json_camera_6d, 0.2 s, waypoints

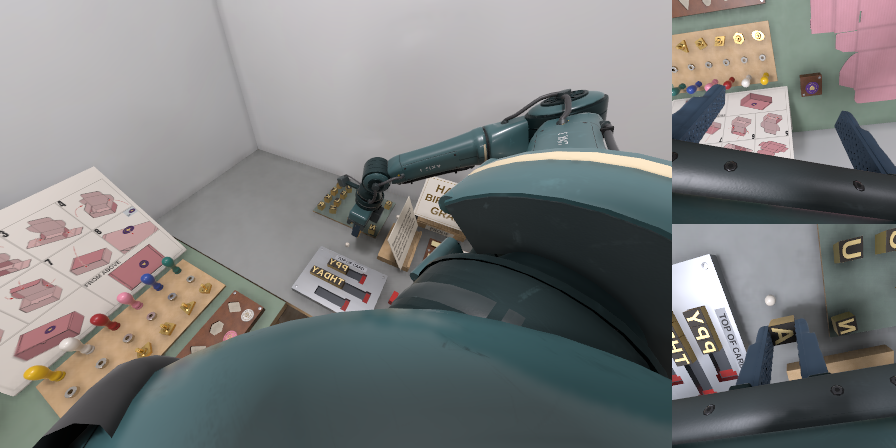R 65 15 662, -12 59 80, 49 -67 57, 23. L -561 150 125, 0 66 75, -75 50 -43, 110. Base. Head -41 49. Camera 593, 0 -66 -75
{"right": {"position": [0.065, 0.015, 0.662], "rotation": [-0.866, -0.457, 0.204, 0.485, -0.666, 0.567], "gripper": 0.023}, "left": {"position": [-0.561, 0.150, 0.125], "rotation": [0.657, 0.569, -0.494, -0.754, 0.496, -0.431], "gripper": 0.110}, "base": [0.000, 0.000, 0.000], "head": [-0.716, 0.856]}

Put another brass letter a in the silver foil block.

{"right": {"position": [0.057, 0.064, 0.621], "rotation": [-0.867, -0.454, 0.205, 0.482, -0.663, 0.573], "gripper": 0.000}, "left": {"position": [-0.561, 0.150, 0.125], "rotation": [0.657, 0.569, -0.494, -0.754, 0.496, -0.431], "gripper": 0.110}, "base": [0.000, 0.000, 0.000], "head": [-0.716, 0.856]}
